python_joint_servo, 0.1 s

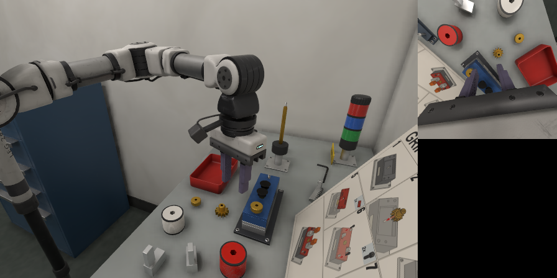R joints -45 95 89 108 85 90 86, 709 -80 115, -1 0 -100, -51 86 0, 40. Torso joints 628. Base. Camera 594 -459 409, 14 89 -44, 99 -17 -2
arm.servo_j([-0.781, 1.652, 1.551, 1.893, 1.480, 1.565, 1.497])
arm.gripper.move(0.040)
torso.move(0.628)
base.move(0.000, 0.000, 0.000)

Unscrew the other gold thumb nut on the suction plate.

arm.servo_j([-0.726, 1.649, 1.539, 1.831, 1.485, 1.583, 1.962])
